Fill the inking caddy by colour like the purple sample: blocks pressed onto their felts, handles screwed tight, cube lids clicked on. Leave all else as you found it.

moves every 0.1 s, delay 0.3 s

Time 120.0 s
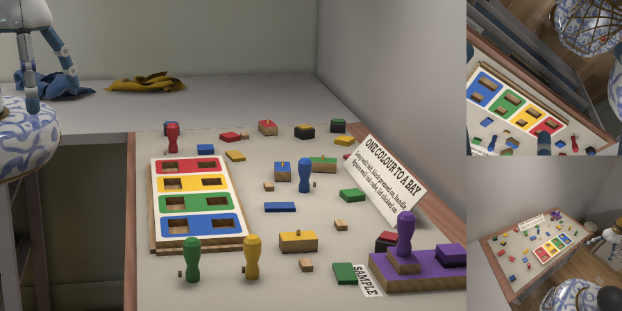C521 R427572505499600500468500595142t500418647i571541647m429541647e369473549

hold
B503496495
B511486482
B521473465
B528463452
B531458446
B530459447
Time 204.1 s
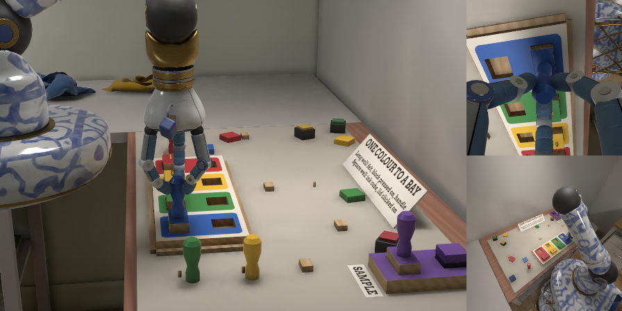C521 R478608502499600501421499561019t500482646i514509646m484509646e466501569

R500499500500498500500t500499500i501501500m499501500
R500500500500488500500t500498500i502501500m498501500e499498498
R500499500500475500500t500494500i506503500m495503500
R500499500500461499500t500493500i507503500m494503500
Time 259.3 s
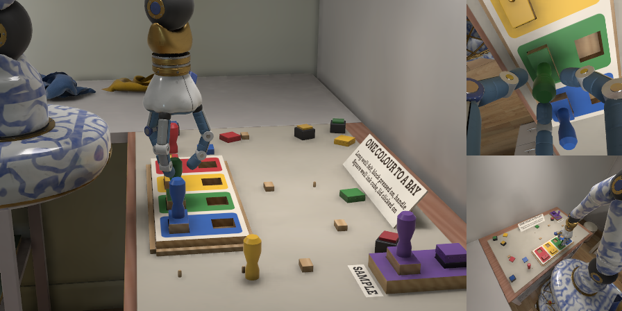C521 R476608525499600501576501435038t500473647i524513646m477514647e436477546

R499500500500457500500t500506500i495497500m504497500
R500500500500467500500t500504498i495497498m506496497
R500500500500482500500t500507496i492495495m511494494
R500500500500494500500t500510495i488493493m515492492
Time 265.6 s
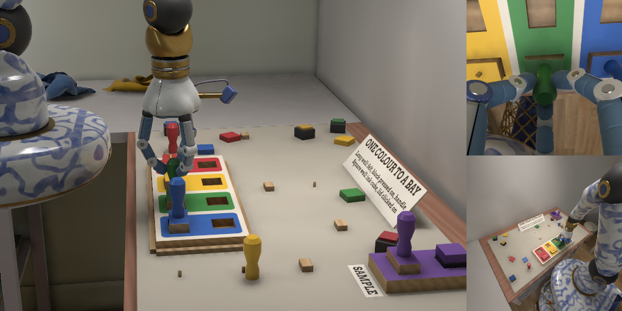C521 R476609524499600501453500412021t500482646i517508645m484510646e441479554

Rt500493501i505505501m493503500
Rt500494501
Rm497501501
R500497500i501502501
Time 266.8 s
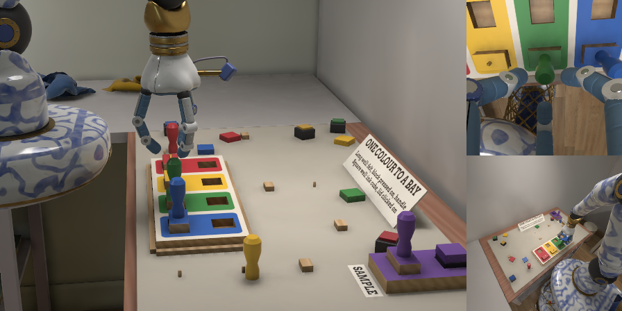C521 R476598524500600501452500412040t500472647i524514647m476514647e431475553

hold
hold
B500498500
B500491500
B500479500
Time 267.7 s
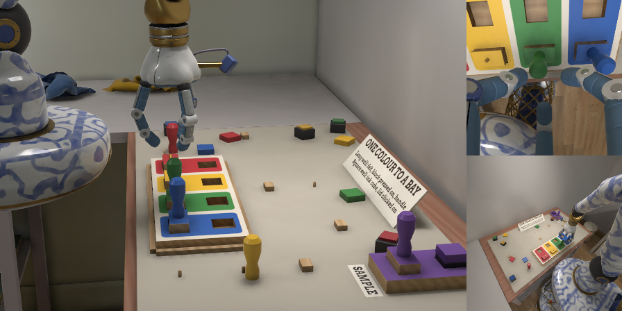C521 R477596520500600500452500412040t500472647i524514647m475514647e428474548

B500454500
B500460500
B500469500
B500481500
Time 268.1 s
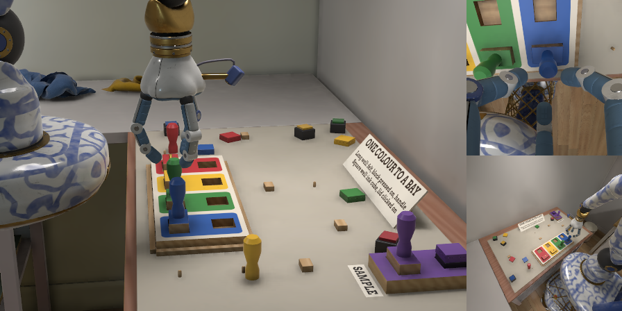C521 R479596500500600500452500412040t500472647i524514647m475514647e430474528

hold
hold
hold
hold
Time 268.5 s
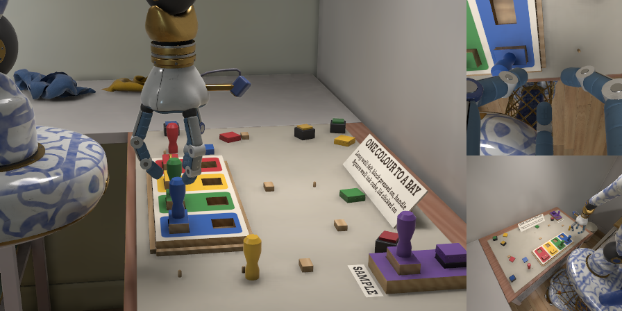C521 R480596486499600501452500412040t500472647i524514647m475514647e431474515

hold
hold
R502497499500495500500
R504495497500488500500
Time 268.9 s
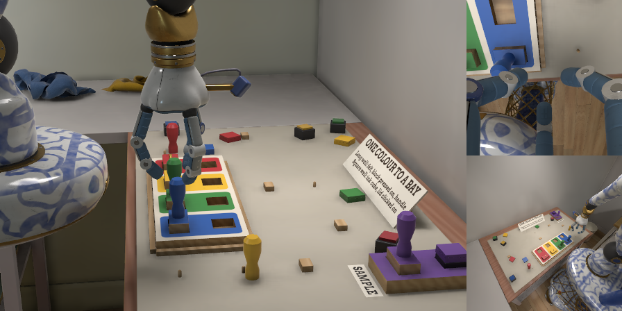C521 R480596487500600501452500412040t500472647i524514647m475514647e431474515

R508495495500476500500
R511498493500465500500
R515501491500457500500
R516503490499453500500
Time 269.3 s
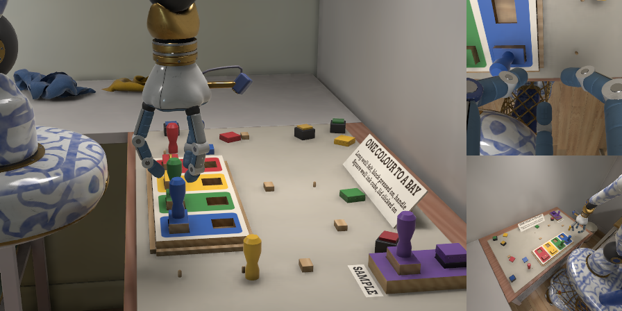C521 R481595486499600500460500408040t500472647i524514647m475514647e431474514

R517504489499451499500
R517505490500450499500
R517507489500450500500
R517508489500450500500
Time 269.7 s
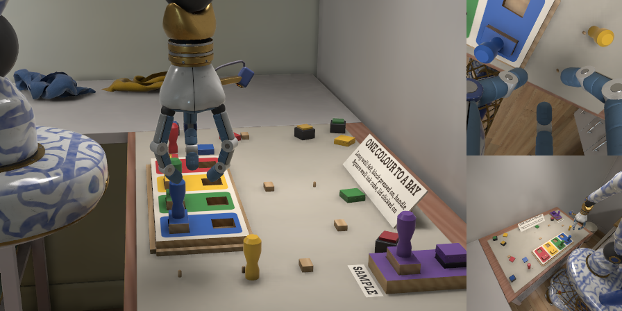C521 R487595483499600501518501402040t500472647i524514647m475514647e437476513

R516508490500450499500
R516509490500450499500
R517510490499450500500
R517511489499451500500
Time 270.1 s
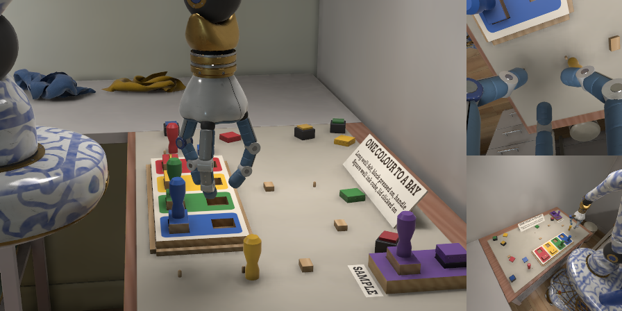C521 R494598478499600501580502439040t500472647i524514647m475514647e445479509

R515512490500454499500
R513513491500460499500
R510512494500471500500
R506510497500482500500
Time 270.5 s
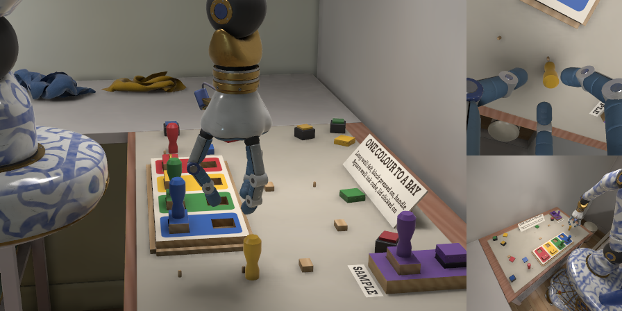C521 R501603474498600501600502508040t500472647i524514647m475514647e451482503

R502506498500492499500
hold
hold
hold
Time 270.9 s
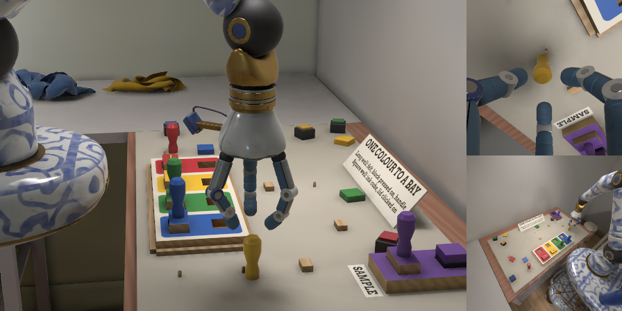C521 R505608471498600502586500551040t500472647i524514647m475514647e456486498

R500503500
R500508499499500501500
R500514499
R500518499t500503500i497498500m503498500
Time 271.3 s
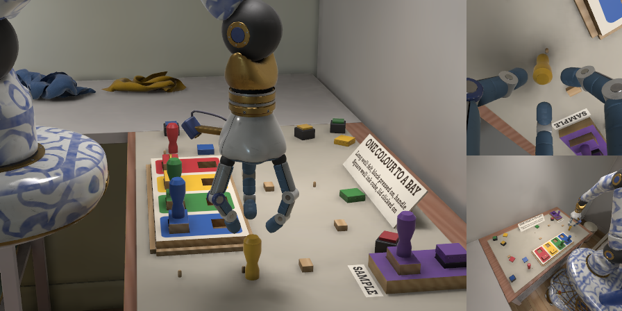C521 R505609471499600502585500552040t500472647i524514647m475514647e456486498

R500516500t500508500i492495500m508495500
R499512500t500512500i490494500m511494500
R500506500t500503499i495497498m505497498
R500502500t500501500i498499499m502499499
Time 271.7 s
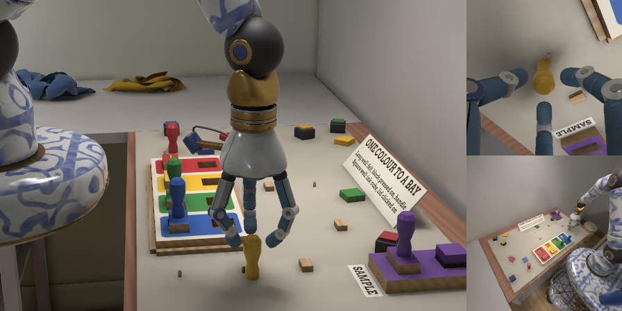C521 R505615471498600501585501552037t500474647i523513647m477513647e460489497

Rt500503499i496498498m504498498
Rt500508498i491495497m510495497
Rt500511496i486492494m514492494
R500500500t500511495i486492493m515492493
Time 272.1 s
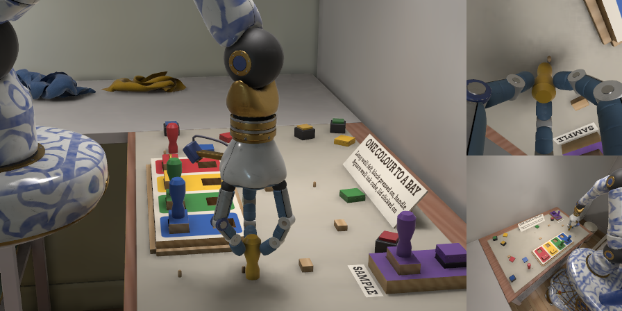C521 R505617471498600501585501552023t500480646i517509646m483510646e461490496

hold
hold
R500491500i486492493
R500481501
R499468503500498500500
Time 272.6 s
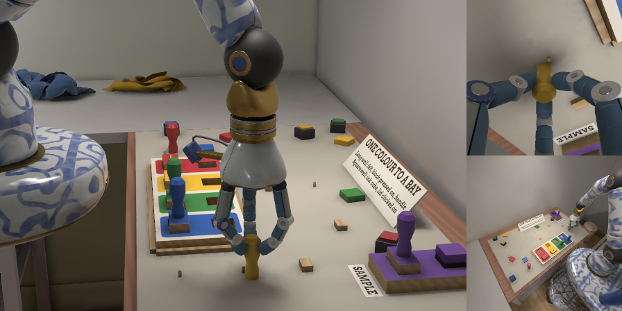C521 R505617471498600501585501552019t500482646i515509646m485509646e461490496

R498459507500492500500
R494460520500476500500
R491465534500460500500
R489473542500452501500
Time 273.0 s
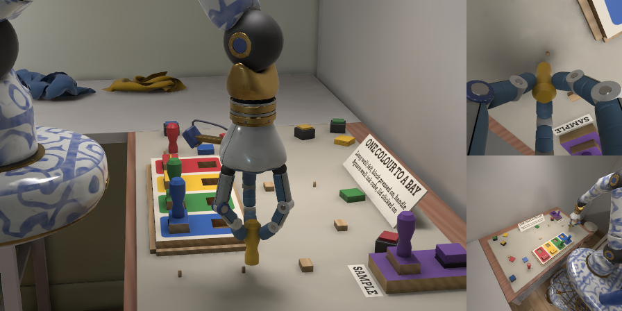C521 R505610471499600501585501553019t500482646i515508646m485509646e457486498

R487479545500449501500
R486484546500450501500
R484487547500450501500
R483489547500450501500
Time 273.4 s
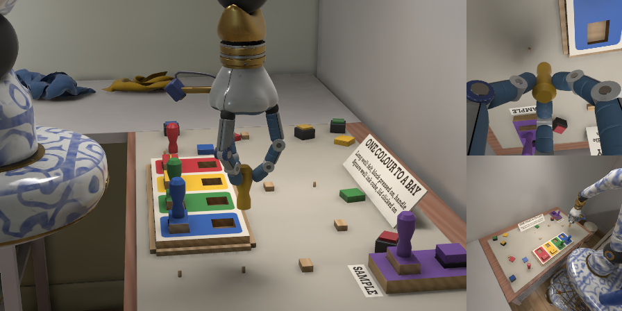C521 R502595484499600500548500588019t500482646i515508646m485509646e443478503

R481491548501449501500
R480494548501450501500
R479497548501449501500
R478500548501450501500
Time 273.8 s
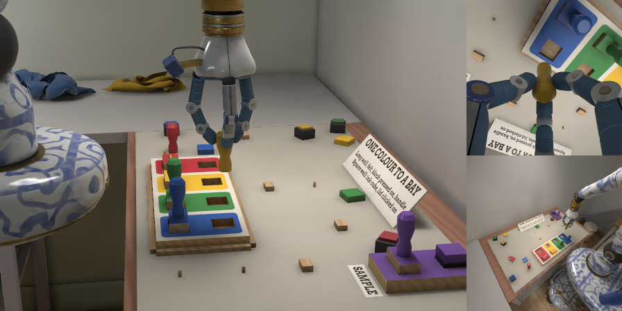C521 R496589503499600499475500597019t500482646i515508646m485509646e432474507

R477504547501450501500
R475510546501450501500
R474516543501451501500
R477526535501459501500
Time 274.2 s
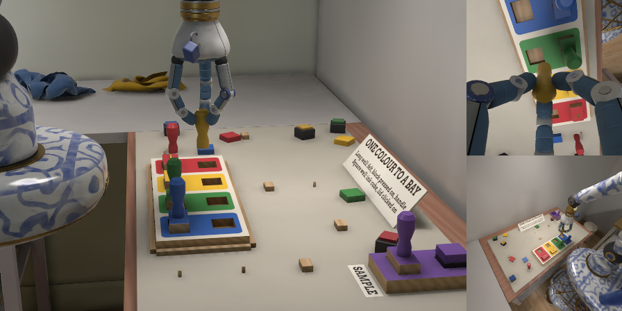C521 R487587524499600499416499554019t500482646i515508646m485509646e425472511

R483532526501469500500
R490530515501482500500
R495522506501492500500
R499511502
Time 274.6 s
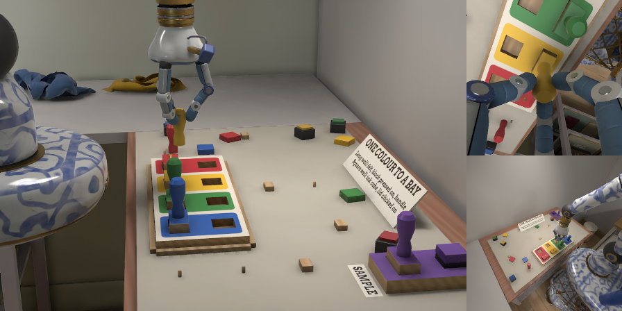C521 R476594542498600499401498488019t500482646i515508646m485509646e427473514

hold
Rt500510496m513491493
hold
R500501499
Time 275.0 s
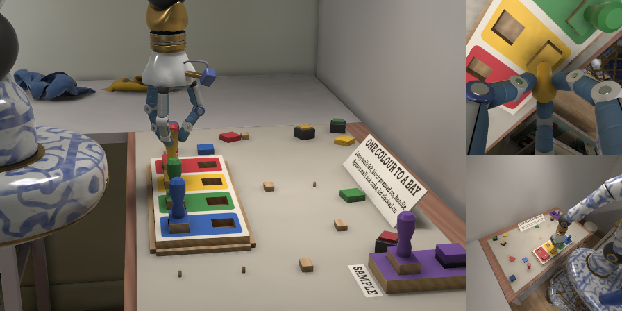C521 R474603546498600500405498470019t500482646i515508646m485509646e435475516

R500503500
R500506500
R500508500
R500508500
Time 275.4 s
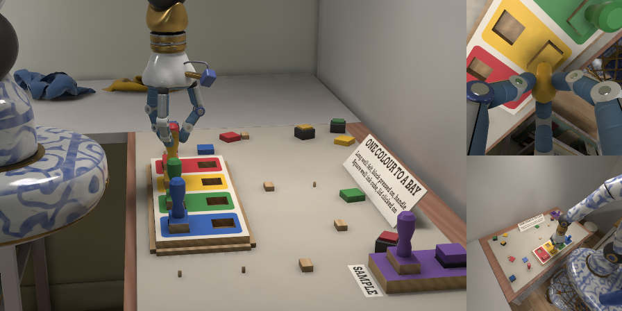C521 R474603546498600500404498471019t500482646i515508646m484508646e435475516

R500507500i486493492m514493492
R501505500500502500500
R500503500500512500500
R500503500500524500500
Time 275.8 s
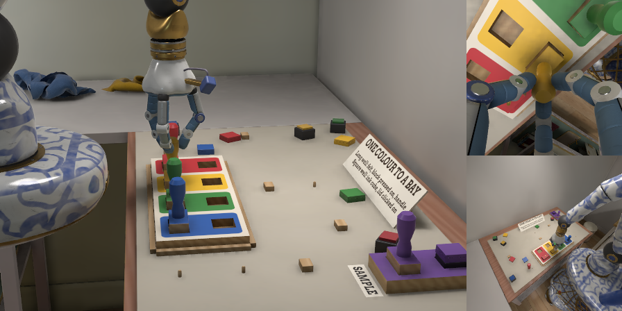C521 R474606546498600500404498471019t500482646i515508646m484508646e438476517

R500503500500538500500
R500502500500549500500
R500502500500553500500e496500511
R500502500500554500500
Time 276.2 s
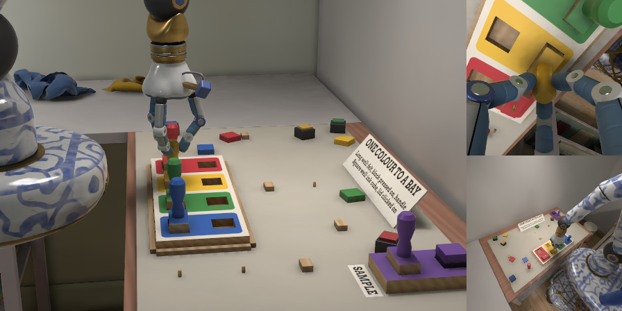C521 R474607546498600500401498488019t500483646i515509646m485509646e438476518

R500502500500554500500
R500502500500555500500
R500502501500555500500
R500502501501554500500
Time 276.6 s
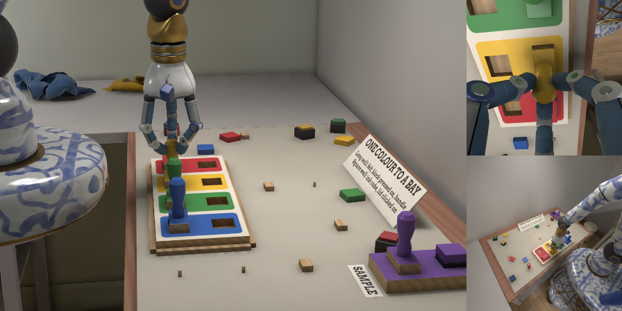C521 R474607546499600500418499557019t500483646i515509646m485509646e436476521

R500502500501554500500
R500502500500555500500
R500502501500555501500
R501502501501554500500e497502511
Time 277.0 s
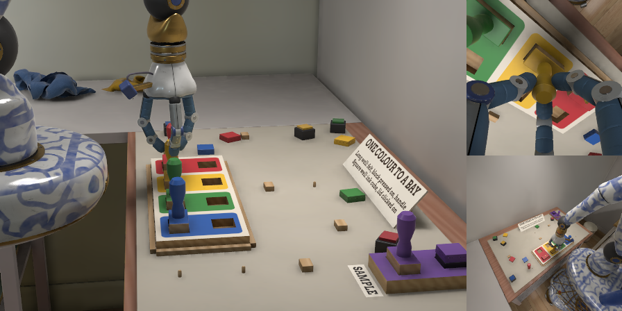C521 R474608546499600500483500599019t500482646i515508646m485509646e435476524

R501502500500554500500
R500502500500554500500
R500503500500554500500
R500502500500555500500
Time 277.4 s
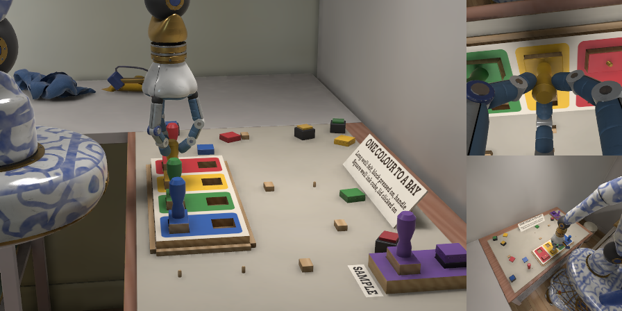C521 R474608545498600500559501581019t500482646i515508646m485509646e434476527

R500502501500555500500
R500503500500555500500
R500502500500554500500
R500502500500554500500
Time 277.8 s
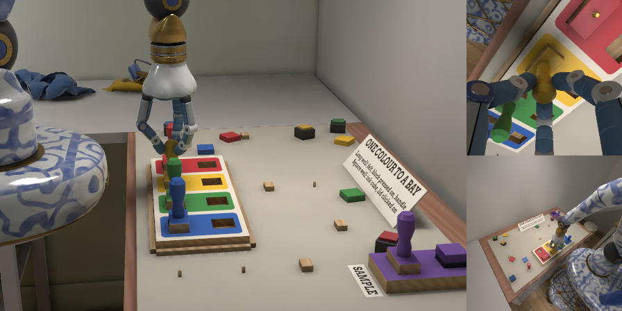C521 R474608545498600499599502516019t500482646i515508646m485509646e432477530

R500503500500554500500e495504513
R500502500500554500500
R500502500500555501500
R500503500500555501500
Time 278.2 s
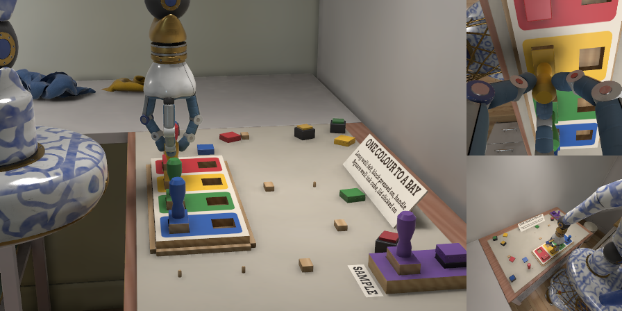C521 R474608545498600499581501441019t500483646i515508646m485509646e430477534

R500502500500554500500
R499502500499554500500e493505518
R499503500499554501500i486493493m513492493
R499503501500554501500
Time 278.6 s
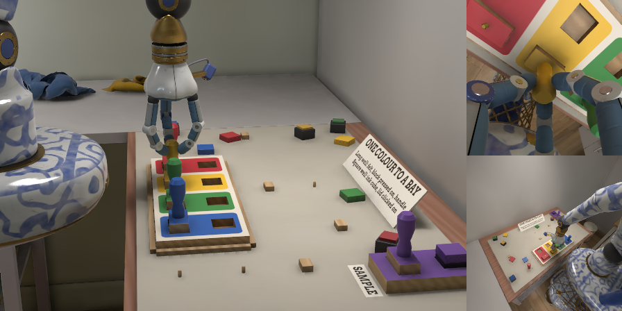C521 R474608545498600500515500401019t500482646i515508646m485509646e428478538

R500502500500555501500
R499502500499553501500
R499502501499545501500e491511521
R499502501500534500500t500508497i489495496m510494496
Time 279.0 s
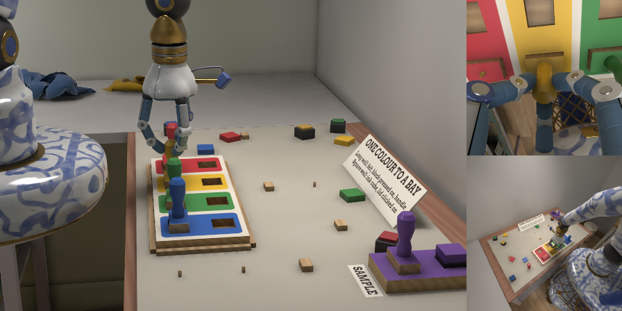C521 R474608545498600500441499419019t500483646i515508646m485509646e425480545

R500500501500519500500t500503499i496498499m503498499
R500498500t500499500i501500500m499500500
Rt500499500
R500500500500498500500t500498499i501501499m499501499
